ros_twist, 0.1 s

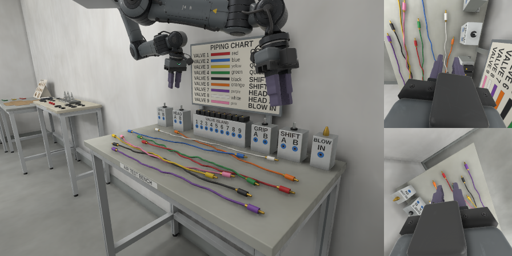R 603 -518 257, 10 -22 -97, -90 -43 0, 26. L 309 47 256, -14 19 -97, 82 57 0, 26. Base. Camera 376 -1068 344, 1 96 -26, 100 -2 -3

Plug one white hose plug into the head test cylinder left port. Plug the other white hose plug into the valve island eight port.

right_twist: {linear: {x: 0.000, y: 0.000, z: 0.000}, angular: {x: 0.00, y: 0.00, z: 0.00}}
right_gripper: {position: 0.026}
left_twist: {linear: {x: 0.000, y: 0.000, z: 0.000}, angular: {x: 0.00, y: 0.00, z: 0.00}}
left_gripper: {position: 0.026}
cmd_vel: {linear: {x: 0.008, y: -0.017}, angular: {z: 0.34}}
